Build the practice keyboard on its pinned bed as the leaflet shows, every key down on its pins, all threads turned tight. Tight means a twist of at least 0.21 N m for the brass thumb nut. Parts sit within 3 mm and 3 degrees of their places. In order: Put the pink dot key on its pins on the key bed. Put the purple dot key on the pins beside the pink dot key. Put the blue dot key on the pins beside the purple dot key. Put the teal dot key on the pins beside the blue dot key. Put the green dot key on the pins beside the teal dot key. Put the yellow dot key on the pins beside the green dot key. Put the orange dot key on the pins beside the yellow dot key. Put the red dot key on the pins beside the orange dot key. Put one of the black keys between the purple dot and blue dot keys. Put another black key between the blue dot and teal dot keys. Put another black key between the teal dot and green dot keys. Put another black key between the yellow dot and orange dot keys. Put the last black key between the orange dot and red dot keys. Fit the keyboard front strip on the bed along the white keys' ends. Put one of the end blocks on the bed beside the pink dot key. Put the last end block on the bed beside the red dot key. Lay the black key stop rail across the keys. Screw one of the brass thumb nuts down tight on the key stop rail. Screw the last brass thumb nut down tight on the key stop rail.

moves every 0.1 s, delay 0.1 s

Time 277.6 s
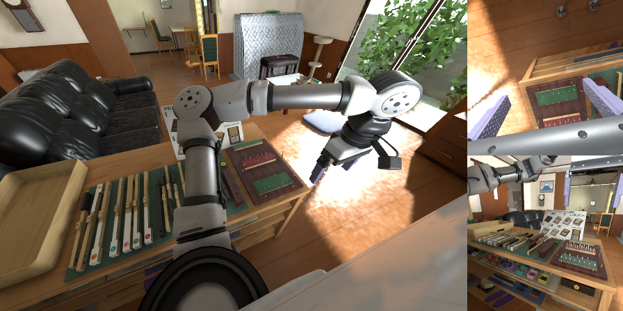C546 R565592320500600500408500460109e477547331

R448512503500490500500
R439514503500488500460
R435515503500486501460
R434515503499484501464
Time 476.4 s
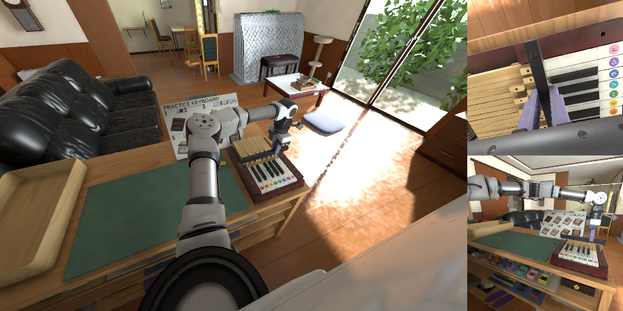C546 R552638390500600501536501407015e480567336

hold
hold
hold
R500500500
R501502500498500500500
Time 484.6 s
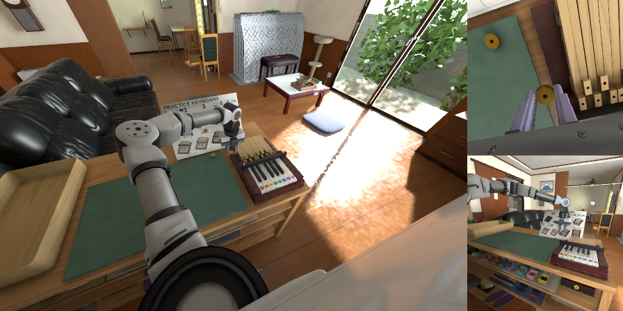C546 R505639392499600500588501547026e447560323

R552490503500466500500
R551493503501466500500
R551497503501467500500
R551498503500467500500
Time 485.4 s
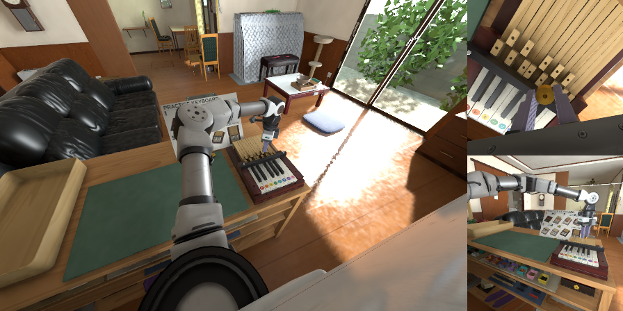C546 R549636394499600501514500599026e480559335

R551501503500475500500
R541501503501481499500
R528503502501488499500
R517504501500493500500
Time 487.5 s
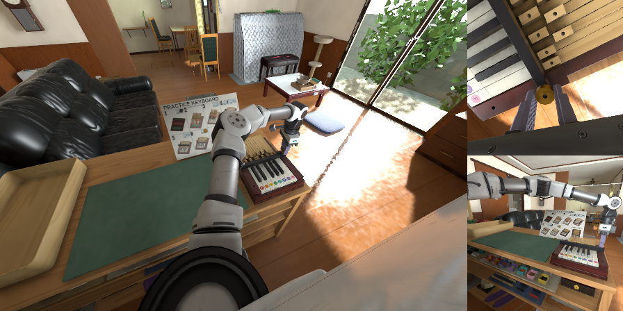C546 R565643395499600500486499599026e499565337

hold
R499501500500522500500
R499501500500544500500
R499501500500556500500
R499501500500556500500
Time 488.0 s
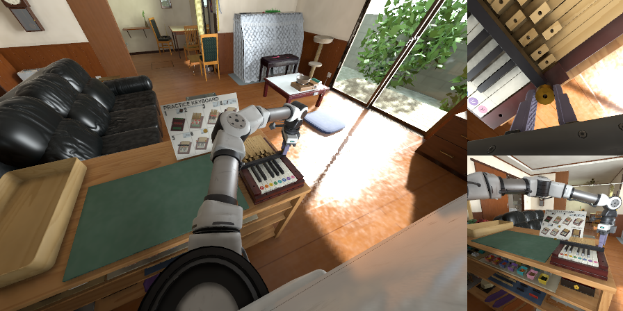C546 R565643395499600501524500597026e498566337

R499501500500556500500
R499501500500557500500
R499501500500557501500
R499501500499557501500
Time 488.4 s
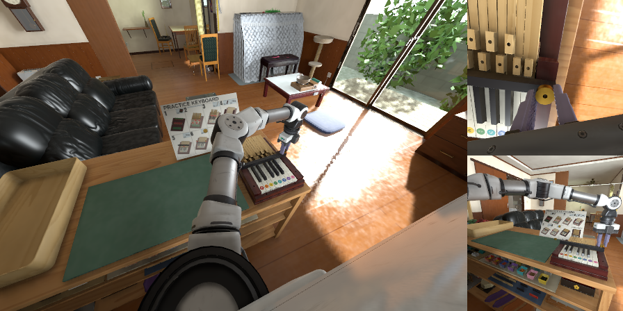C546 R565643395499600501586500551026e497568337

R499501500499557501500
R499501500499556501500
R499501500500556500500
R499501500500556501500
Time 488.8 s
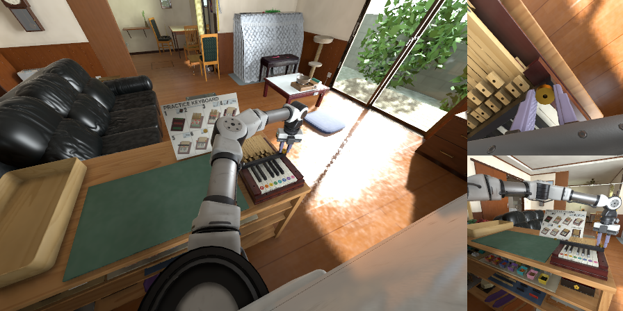C546 R565643395499600501597501475026e496570338

R499501501500557501500
R499501501499557501500
R499501501500557501500
R499501501500556501500
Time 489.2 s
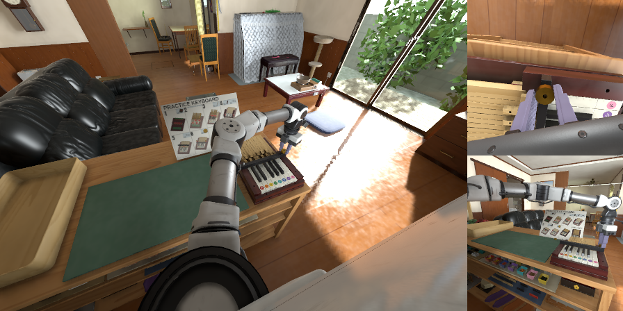C546 R565643395499600501550501413026e496572338

R499501501500556500500
R499501501500556501500
R499501501500557501500
R499501501500557501500
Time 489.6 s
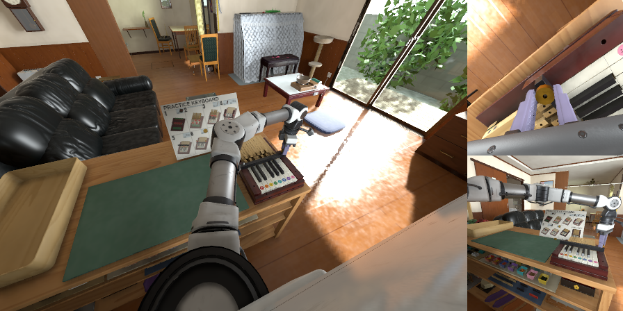C546 R565643395499600501464501407026e496573338

R499501501500557501500
R499501501499556501500
R499501501499556501500
R499501501500556501500
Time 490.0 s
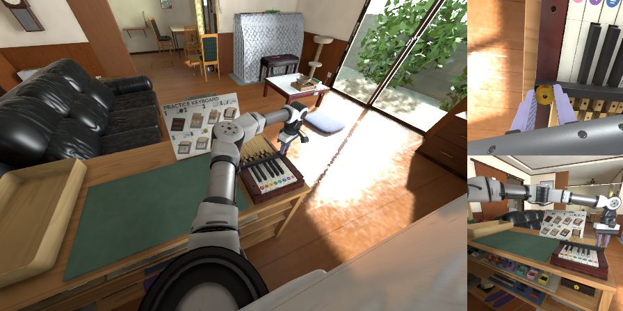C546 R565643395499600501413500451026e496574338

R499501501500557501500
R499501501500554501500
R499501501500542501500
R499501501500528501500
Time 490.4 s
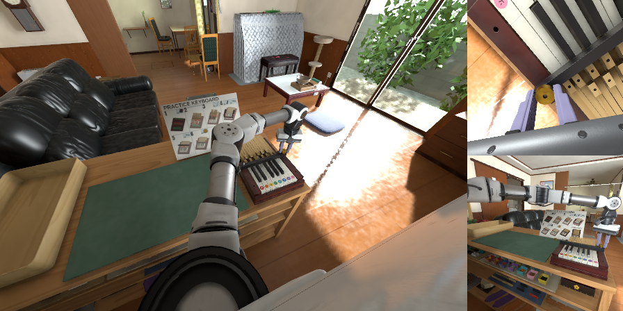C546 R565643395499600500405499530026e495575338

R499501501500521501500
R499501501500519501500
R499501501500518501500
R499501501500517501500
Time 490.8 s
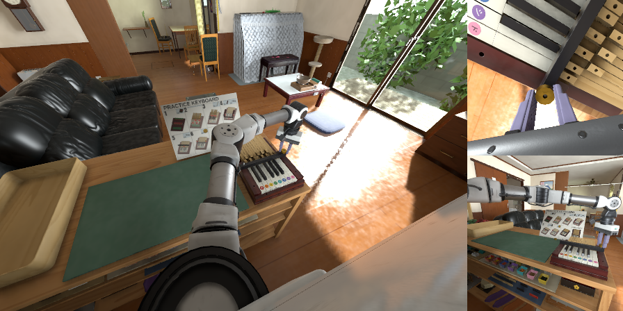C546 R565643395499600500415499553026e496575338

R499501501500511500500
hold
hold
R500500500500500500500
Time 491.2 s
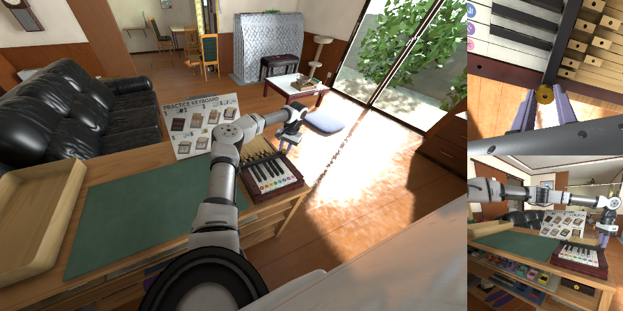C546 R565643395499600500423499564026e495575338

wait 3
R500500500500500500510
R500500500500500500508
hold
hold
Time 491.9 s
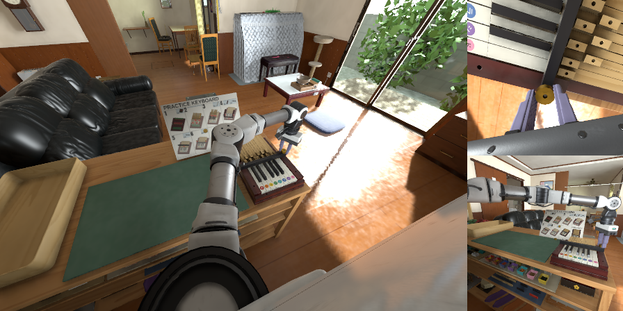C546 R565643395499600500423499564034e495575338

R500500500500498500500
R500500501500481500500
R499501501501460501500
R499501501501447500500
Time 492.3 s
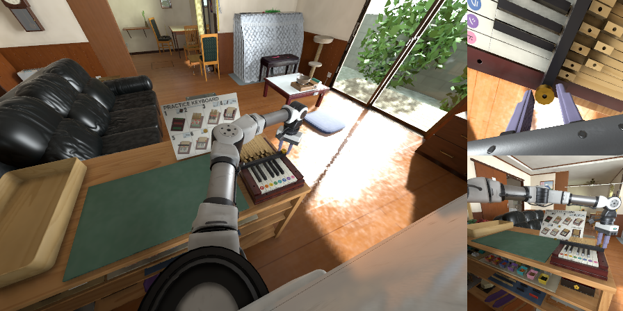C546 R565643395499600501409499541034e496575338

R500500500501443500500
R500499500500442500500
R500500500500442500500
R500500500500443499500
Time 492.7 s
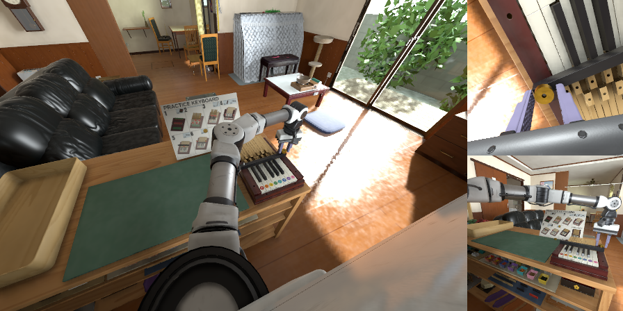C546 R565643396498600501407499463034e496574338

R500500500501443499500
R500500500501443500500
R500500500500442500500
R500500500500442500500
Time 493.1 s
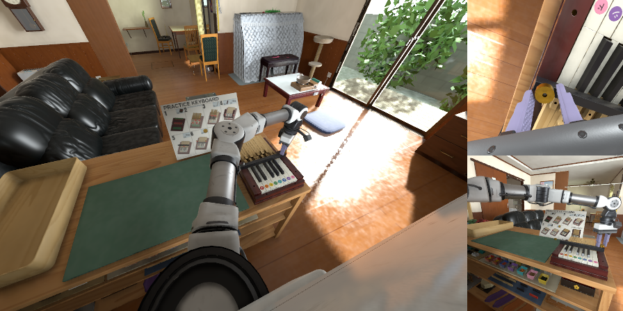C546 R565643396498600501461500408034e496573338

R500500500500442499500
R501500499501443500500
R500500500501443500500
R500500500501443500500
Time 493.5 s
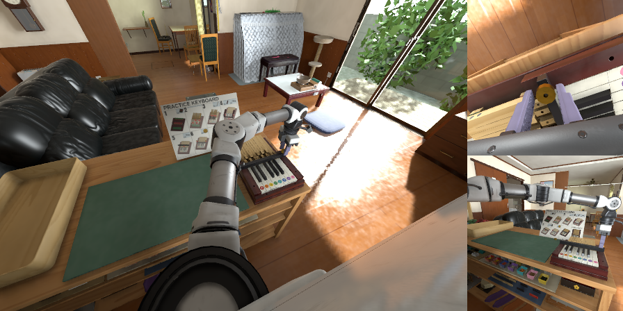C546 R565643396498600501549502413034e496572338

R499500500500442500500
R500499500500442499500
R501500500501442500500
R500500500501443500500
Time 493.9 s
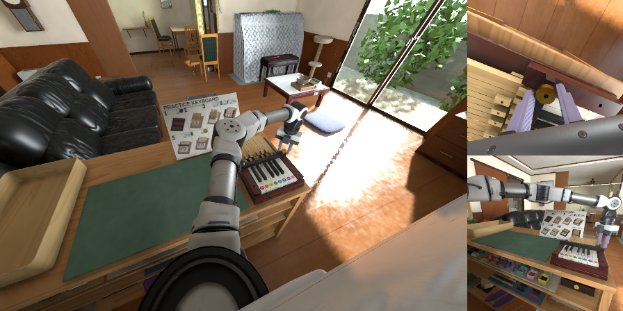C546 R565643396498600501597502475034e497571338

R500500499500443500500
R499500500500442499500
R500500500501442500500
R500500500501443500500
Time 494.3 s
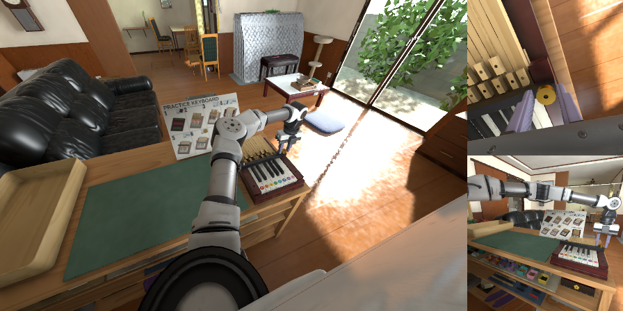C546 R565643395498600501585501553034e497570338

R501500500500443500500
R500500500500442500500
R500500500500444500500
R500500500500461500500
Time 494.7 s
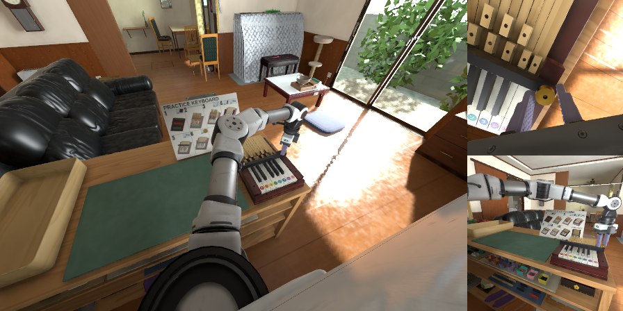C546 R565643395498600501531500595034e497568337

R500499500500482500500
hold
R500500500500500500489
hold
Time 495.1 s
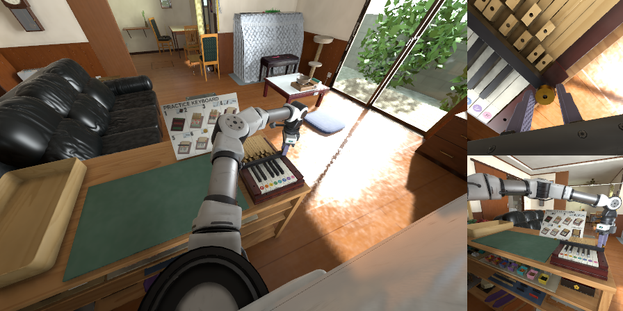C546 R565643395499600500516500599034e498568337

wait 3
R500500500500500500495
hold
hold
R500500500500522500500
R500500500500545500500
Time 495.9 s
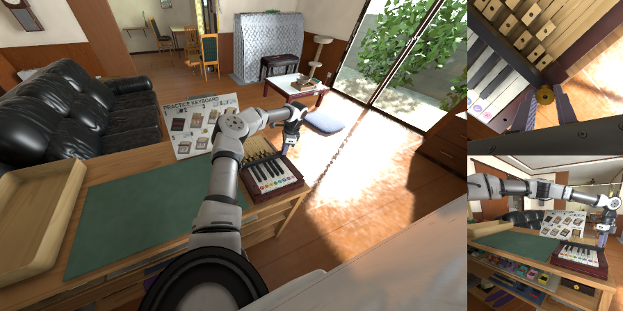C546 R565643395499600500518500598026e498568337

R500500500500557500500
R500500500500558500500
R500500500500558500500
R499500500499558500500
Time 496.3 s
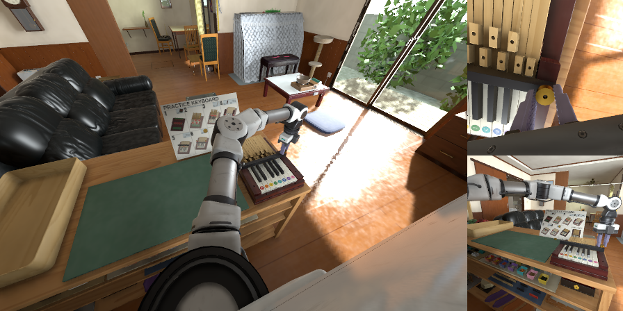C546 R565643395499600501582501557026e497570338

R499500500499557501500
R499500500500557501500
R499500500500558500500
R499500500499558501500
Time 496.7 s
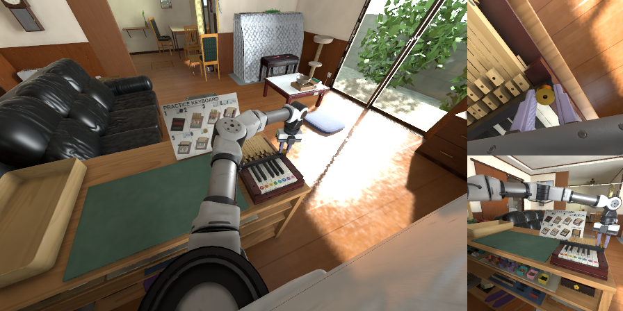C546 R565643395499600501596501471026e496571338

R499500500499558501500
R499500500500558501500
R498500500500558500500
R498500500499555500500
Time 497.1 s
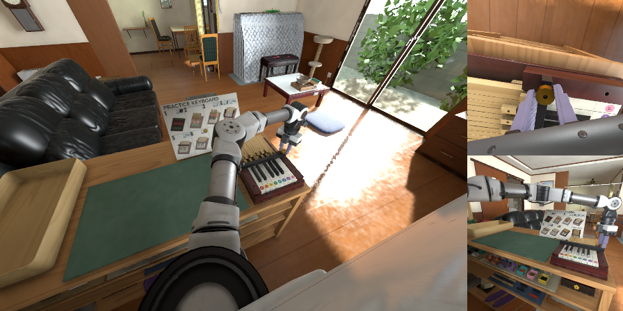C546 R565643395499600501554502416026e496573338

R498500500500542501500
R498500501500529501500
R498500501500521501500
R498500501500519501500
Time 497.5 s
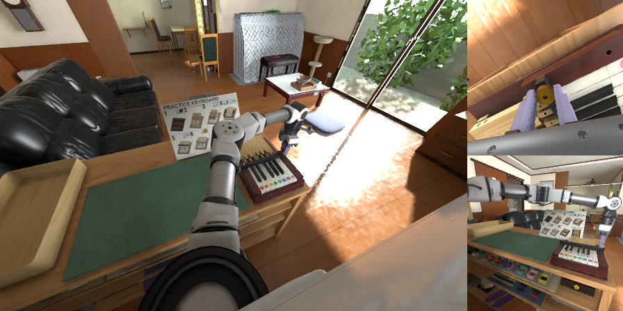C546 R565643395499600501502501400026e496573338

R498500501500519501500
R498500501500521501500
R498500501500534501500
R498500501500547501500
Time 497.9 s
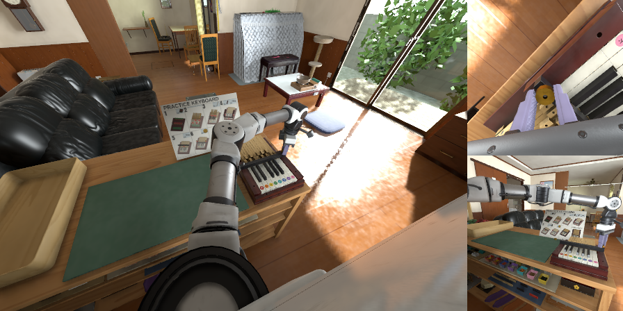C546 R565643395499600501465501406026e496574338

R498500501500555501500
R498500501500557501500
R498500501500558501500
R498500502500558501500
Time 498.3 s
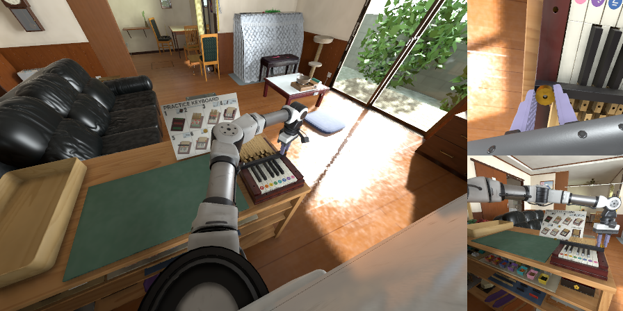C546 R565644395500600501409500459026e495575338

R498500502500558501500
R498500502500558501500
R498500502500557501500
R499500502500554501500
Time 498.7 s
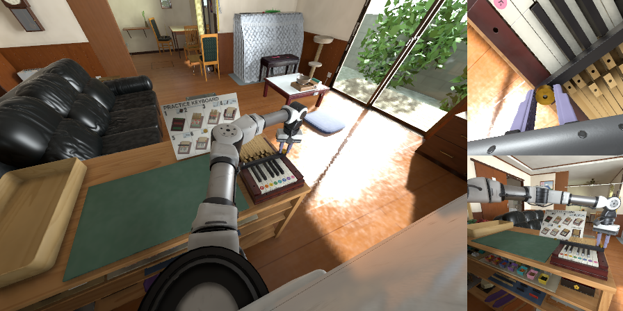C546 R565644395500600500407500538026e495576338

R499500502501535501500
R499500502501515501500
hold
hold
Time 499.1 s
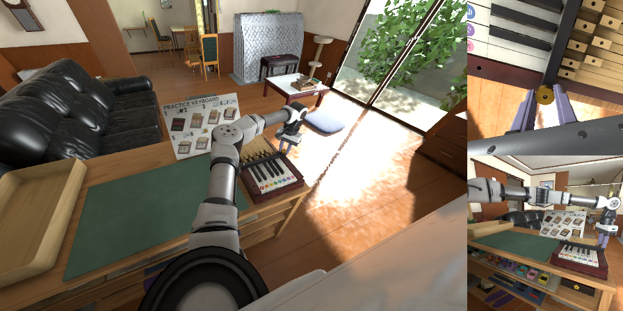C546 R565644395499600500424499565026e495576338

R500500500500500500500
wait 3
R500500500500499500510
R500500500500500500507
R500500500500500500500
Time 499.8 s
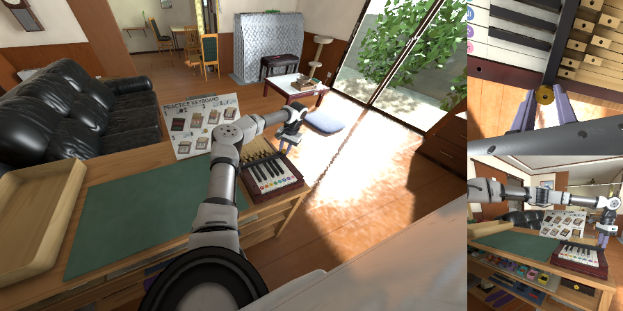C546 R565644395499600500424499565026e495576338

hold
hold
hold
R500500500500498500500
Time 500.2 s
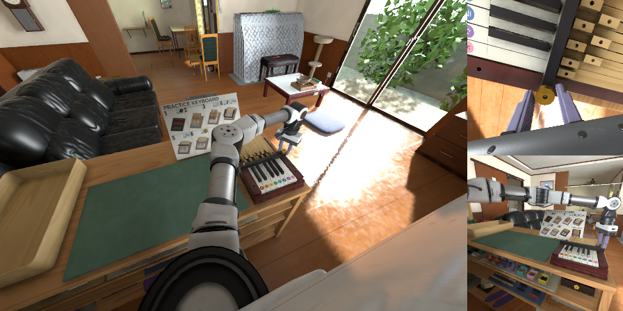C546 R565644395499600500424499565033e495576338

R500500501501481500500
R499500501501460500500
R499500501501446500500
R500500501500443500500
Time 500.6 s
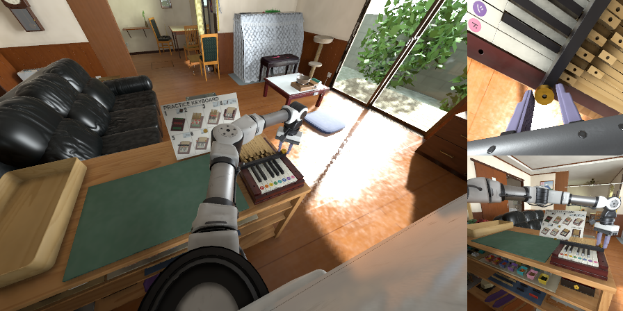C546 R565644395499600501403499525033e495575338

R500499500500442500500
R500499500500442500500
R500500500500443500500
R500500500500443500500
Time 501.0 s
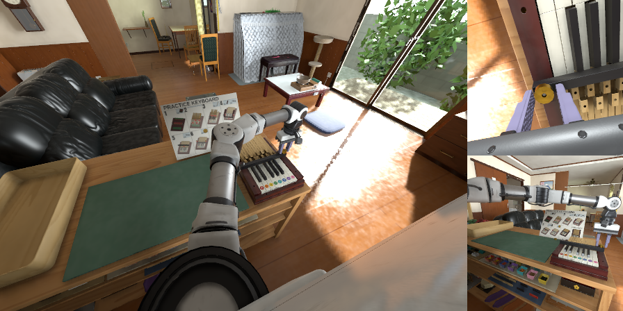C546 R565643396499600501415499447033e496575338

R500500500501442500500
R500500500501442500500
R500500500501443499500
R500500500500443499500
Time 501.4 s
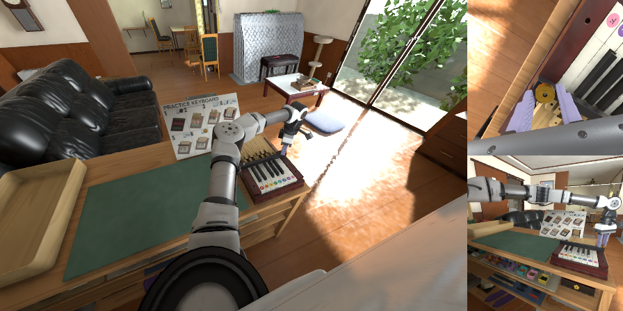C546 R565643396498600501479501402033e496574338

R500500500500442500500
R500500500500442500500
R501500500501443500500
R500500500501443500500
